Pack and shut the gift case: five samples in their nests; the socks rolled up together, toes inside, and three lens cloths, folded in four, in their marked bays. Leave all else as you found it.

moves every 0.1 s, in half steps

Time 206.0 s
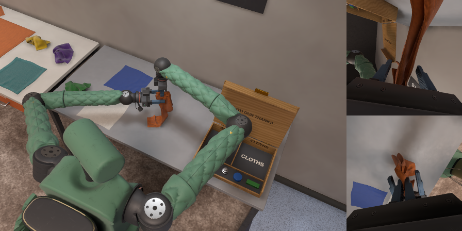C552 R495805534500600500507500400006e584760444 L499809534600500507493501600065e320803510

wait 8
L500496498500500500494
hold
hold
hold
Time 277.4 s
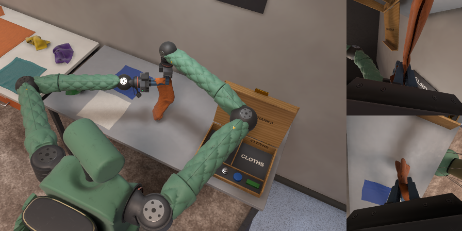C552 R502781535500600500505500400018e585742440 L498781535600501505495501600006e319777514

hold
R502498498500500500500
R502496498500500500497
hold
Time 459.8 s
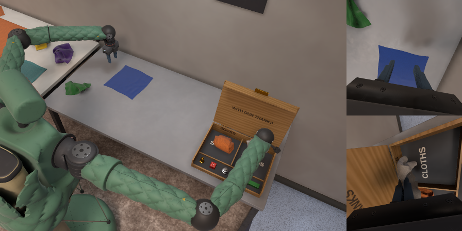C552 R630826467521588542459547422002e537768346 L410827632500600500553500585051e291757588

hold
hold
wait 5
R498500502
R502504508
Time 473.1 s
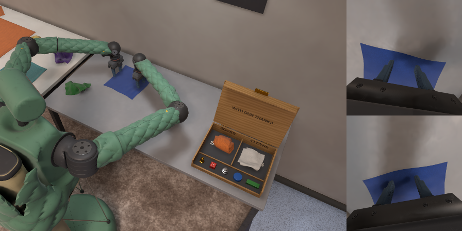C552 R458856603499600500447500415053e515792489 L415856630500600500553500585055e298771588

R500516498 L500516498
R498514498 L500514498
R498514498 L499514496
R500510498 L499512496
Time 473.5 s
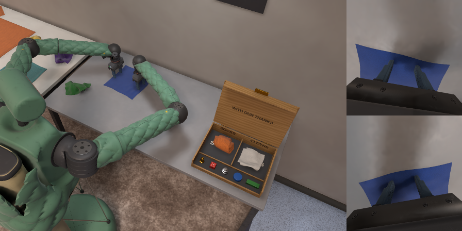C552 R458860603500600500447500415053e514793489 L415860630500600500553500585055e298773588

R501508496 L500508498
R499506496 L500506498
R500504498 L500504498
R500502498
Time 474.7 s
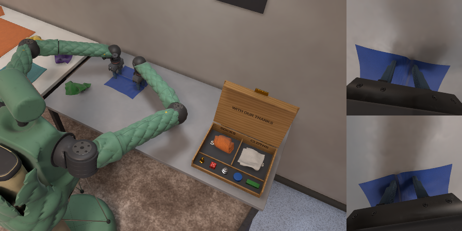C552 R458861603500600500447500415043e514794489 L415861630500600500553500585043e298774588

R500502498500500500494 L498500498500500500493
hold
R500502498500500500494 L500500498500500500495
hold
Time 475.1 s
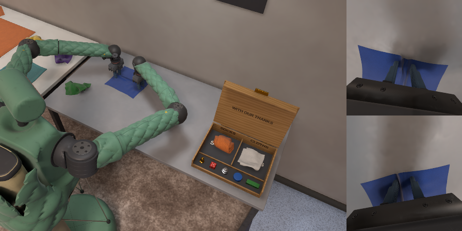C552 R458861603500600500447500415031e514794490 L415861630500600500553500585031e298774588

R502502498500500500494 L500500498500500500494
hold
R501502496500500500494 L499500496500500500494
hold
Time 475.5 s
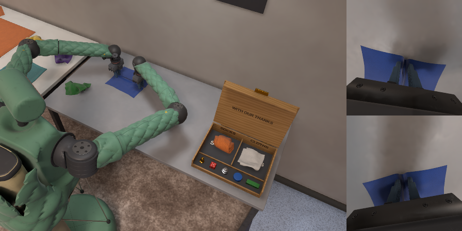C552 R458861603500600500447500415019e514794489 L415861629500600500553500585019e298774588

R500502498
R500502498500500500494 L498500498500500500494
hold
R501502496500500500493 L500500498500500500493
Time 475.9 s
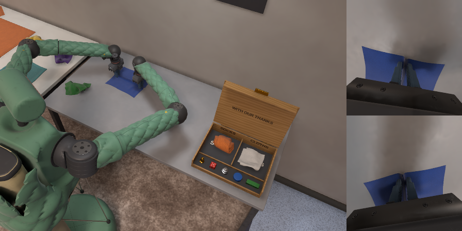C552 R458861603500600500447500415013e514794490 L415861630500600500553500585013e298774588

R502502498500500500493 L500500498500500500493
R500502498500500500495 L500500498500500500495
hold
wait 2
R499494496 L499494496
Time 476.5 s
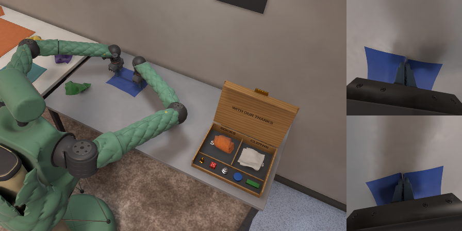C552 R458861603500600500447500415002e514794490 L415861630500600500553500585002e298774588

R499486496 L499486496
R502474498 L500474498e515496501
R500462498e494486511 L500462498e516488499
R499456496 L499454496
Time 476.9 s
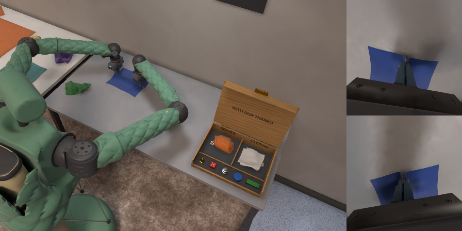C552 R458858603500600500447500415002e515792489 L415858629500600500553500585002e298771588

R500450498 L500448498
R500456498 L498454498
R500452500 L498454498
R500452498 L500454498
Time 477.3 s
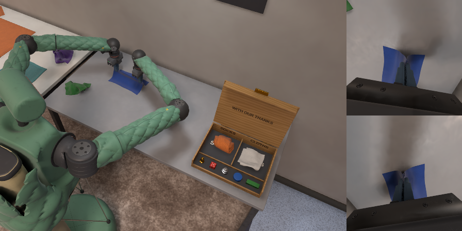C552 R458847603500600500447500415002e516787490 L415847629500600500553500585002e296767588

R500452498 L500452498
R500454498 L500454498
R500452498 L500452498
R500456498 L500456498
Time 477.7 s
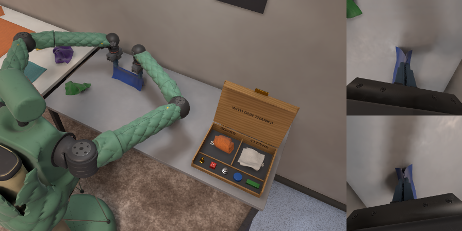C552 R458838603500600500447500415002e516783490 L415838629500600500553500585002e296763588

R500462498 L498462498
R500470498 L498472498
R500478498 L500478498
hold
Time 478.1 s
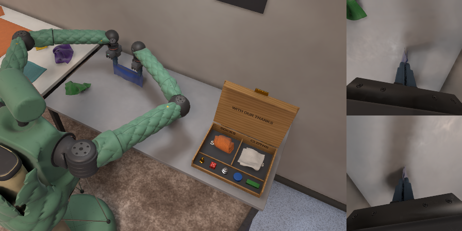C552 R458833603500600500447500415002e516780490 L415833629500600500553500585002e295760588

R500494498
L500496498
hold
hold
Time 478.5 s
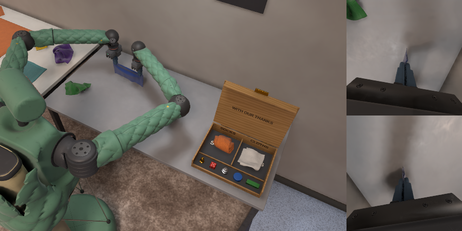C552 R458833603500600500447500415002e516780490 L415833629500600500553500585002e295760588

hold
hold
hold
hold
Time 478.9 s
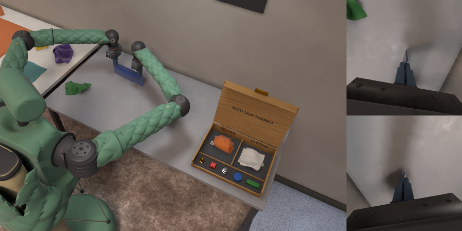C552 R458833603500600500447500415002e516780490 L415833629500600500553500585002e295760588

hold
hold
hold
hold
R496500493502500500500 L497500495502500498500
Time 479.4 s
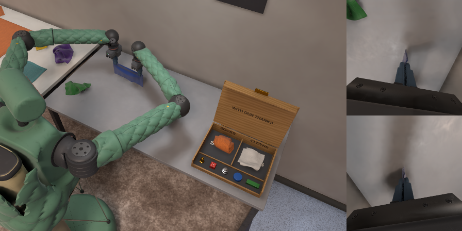C552 R458833603500600500447500415002e516780490 L415833629500600500553500585002e295760588

R494504489505500497500 L494504489504500497500
R490508484507500494500 L490510484507500496500
R489512478509500494500 L489512478511500494500e490506500
R487516474513500493500 L487516476512500491500
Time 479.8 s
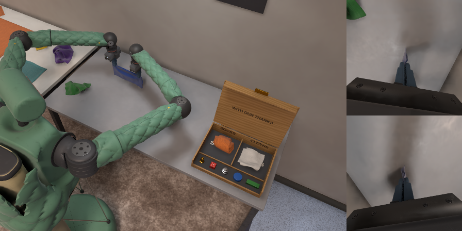C552 R456835600503600505447506415002e518781488 L413835627503600505553494585002e291760588

R484518473515500493500 L485516475512500491500
R484520473512500491500 L484518473512500491500
R485520475512500491500 L484518473514500491500
R485520475512500491500 L484520473514500491500
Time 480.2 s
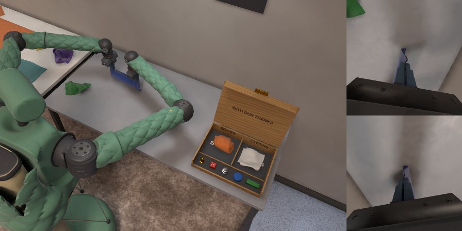C552 R453839595509598515448517416002e521783483 L410839622510598515552482584002e282761587

R484518473514500491500 L484520473513500493500
R484518473514500491500 L484520473513500493500
R484518473515500493500 L484518473514500491500
R486518472513500493500 L484516473514500491500
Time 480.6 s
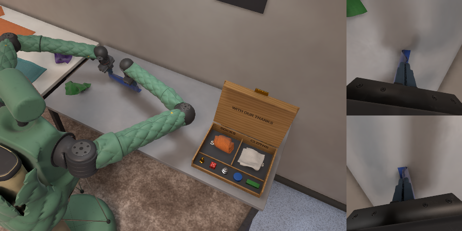C552 R450843590515596525450529419002e523785480 L407844617515596524550471582002e275763586

R484520473512500491500 L484518473514500491500
R485518475512500491500 L485518475512500491500
R485518475514500491500 L484520473512500491500
R486518472514500491500 L484518473515500493500
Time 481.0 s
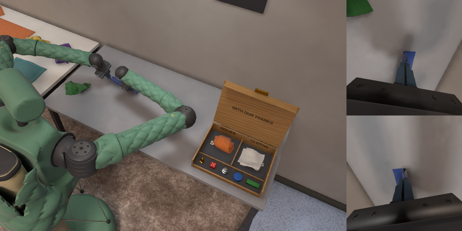C552 R446848585521592534452540422002e525787478 L403848611521592533548460578002e269766584

R486518472514500491500 L486518472515500493500
R486518472514500491500e498516498 L486518472514500491500e487520497
R484520473513500493500 L485518475512500491500
R484520473513500493500 L485518475512500491500
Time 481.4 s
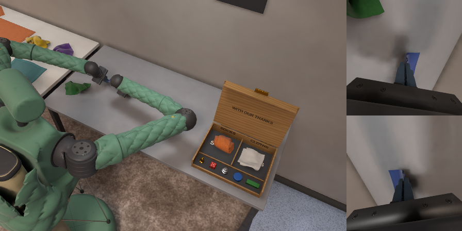C552 R443852579526587543454550426002e525790476 L400852606527587542545450574002e264770583

R485520475512500491500 L486520472514500491500
R487518474512500491500 L487518474515500493500
R487512478513500493500 L487514478511500494500
R490510484509500494500 L490510484507500494500
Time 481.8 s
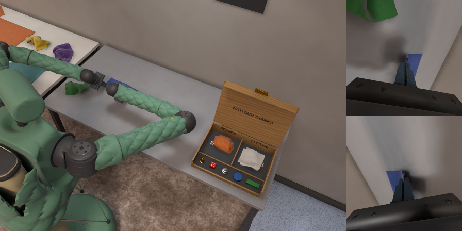C552 R440856575531581550457559431002e525794475 L397857601531581550542441569002e259775581

R493508487505500497500 L495506487505500497500
L496502493504500499500
hold
hold
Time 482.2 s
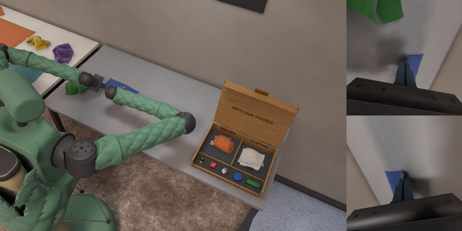C552 R439858573532579552458561433002e525795475 L396858600532579552541439567002e258777581

L502496498
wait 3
R502496498502500500513 L500496498500500500513
hold
hold
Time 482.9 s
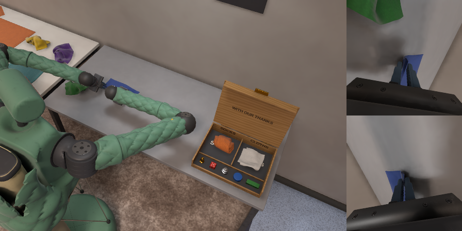C552 R440858573532579553458562433006e525795475 L396858600532579552541439567014e258777581

R500498498
L502498498
hold
R500498498500500500505 L502498498500500500505
hold
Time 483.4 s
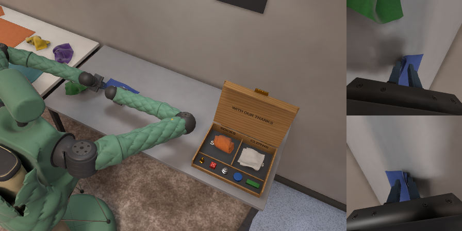C552 R439858573532579553458562433020e525795475 L396858600532579552541439567020e258777581

R499494496 L499494494
R498492490 L496492491
R495488487 L493488487
R492486483 L491486486
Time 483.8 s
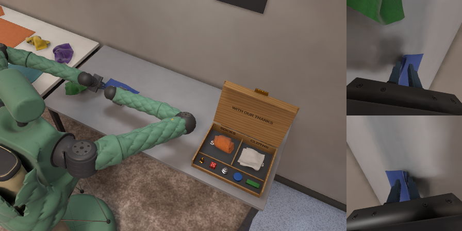C552 R439856572532579553458562433020e525795475 L395857598533579552541439567020e257776580

R488482480 L490482482
R485480477 L487480476e494488499
R484478473 L486476470
R483476469 L483474469
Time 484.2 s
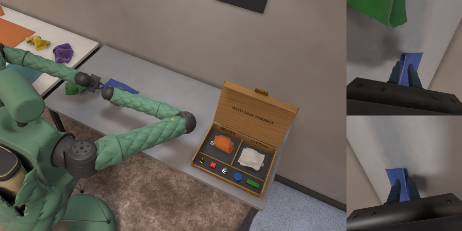C552 R435853567532579553459562433020e525794475 L392853594533579552541439567020e255774580

R487480474 L487478474
R493488487 L493488487
hold
hold
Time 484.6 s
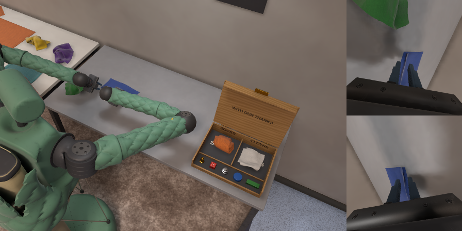C552 R434851565532579553458562433020e525794475 L391851591532579552541439567020e253773579

hold
hold
hold
L501496496
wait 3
R500494498498496498503 L497492495500504502503
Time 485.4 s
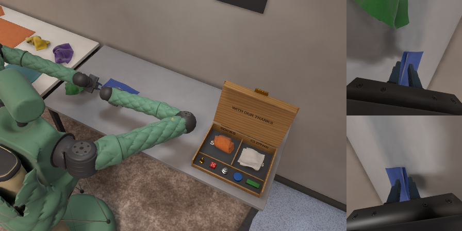C552 R434851565532579553458562433020e525794475 L391851591532579552541439567020e253773579

R498492500494490499507 L491486494499508504507
R497486507491482498500 L484478491495512505500
R498484509489476498506 L480472490491514508506
R496480511487472497500e506470501 L477468488492518510500
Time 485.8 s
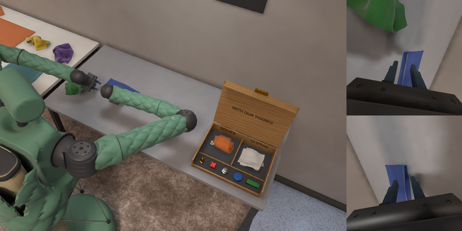C552 R434849566527581551468558425033e526790475 L388847590533582547549443566033e249770577

R496480511487470497506e503466504 L475466487490520510506
R496480511487470497500 L475466487490520510500
R496480509485470497506 L475466487490520512506
R496480511485470497500 L474468485490520512500
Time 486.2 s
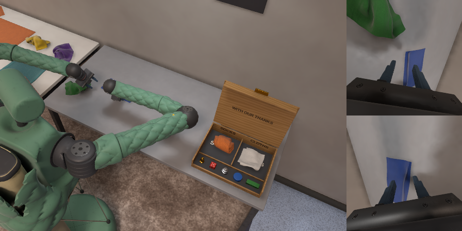C552 R432845569519586548487550415045e527783475 L383841588533587536562451561045e242763574

R497480513485468497506 L473466487490520512506
R495482513485468497500 L471470488490520510500
R495482513485468497506 L471470488490520510506e485476489
R493486514485470497500 L469472488490520510500
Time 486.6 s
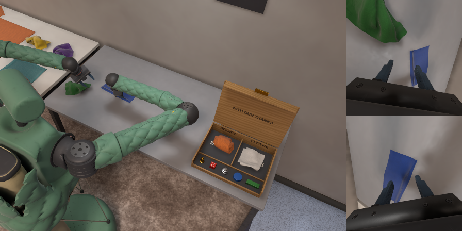C552 R431842572511590541508541409057e527777476 L376835586530592525574461555057e237758571

R493488516485470497506 L469472490490520512506
R493490516485470497500 L467476490490520512500
R494490520487468497508 L467478490490520510506
R492492520487468499500 L466480493490520510500
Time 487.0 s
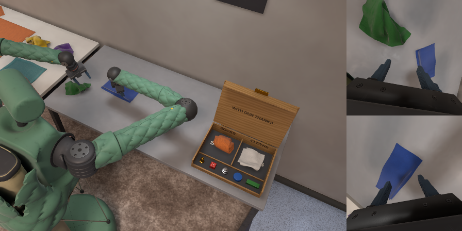C552 R430841576506594534527532409071e525773480 L371831584526595516583469547069e232754567

R492494520485470497506e478486531 L464482493490520512506
R492496522485470497500 L464484493492520512500
R491496524485470497508 L464484493492520510506
R489498525485468497500 L462486494490520510500
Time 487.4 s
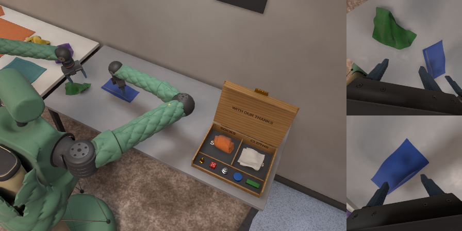C552 R428840581501597525547522414085e521770485 L363828583521598506591479536081e227753564

R489498527487468497506 L460488496490520512506e495492495
R489500527487470497500 L460490496490520512500
R490502529485470497507 L460490496490522512506
R490502529485470497500 L460490496490520510500
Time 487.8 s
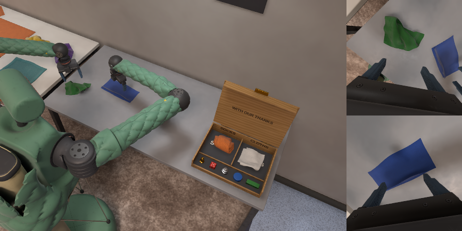C552 R425841588499599513568510427098e515770492 L354826583512599495597489521093e224752562

R489502527487470497506 L460490496490520510505
R491500524487470497500 L460490496492518510500
R492500522489474496503 L467490497492516510500
R493500518491480498500 L474492495494514509500
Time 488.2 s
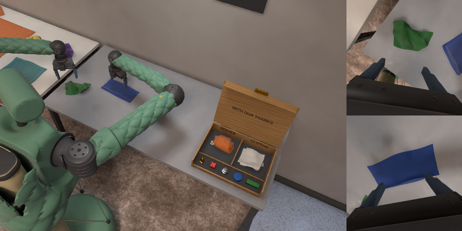C552 R423842593499600503582502442107e509769499 L345825583504599488600497508098e221753560

R496500511494486499500 L483494497495510507500
hold
R502496500 L497496496
hold
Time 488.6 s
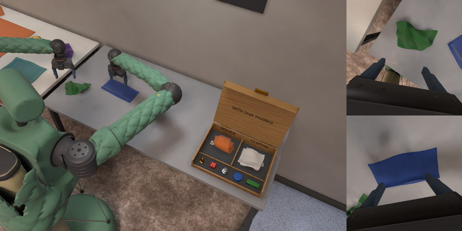C552 R423842595500600500585500448107e506770501 L343824583501599485600500504098e221752560

hold
R502506498
R502516498
R502526498
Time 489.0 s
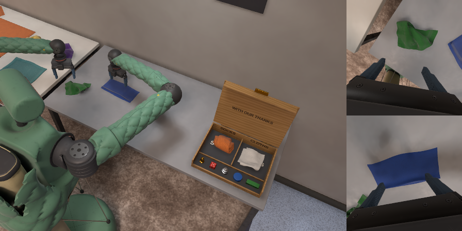C552 R423843595500600500585500447107e506771501 L343824582501599486600500504098e221753560

R502530498
R502534498
R502534498e489520508
R502532498
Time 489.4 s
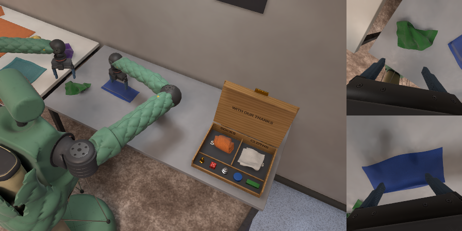C552 R423850595500600500585500447107e506774502 L343824582501599486600500504098e221752560

R502528500
R502526498
R502522498
R502520498 L502496498
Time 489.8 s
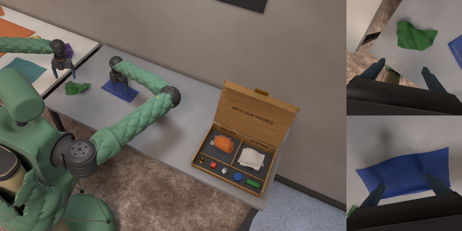C552 R423856596500600500585500447107e505777502 L343824582501599486600500504098e221752560

R502518498
R502514498
R500510498
R500508498
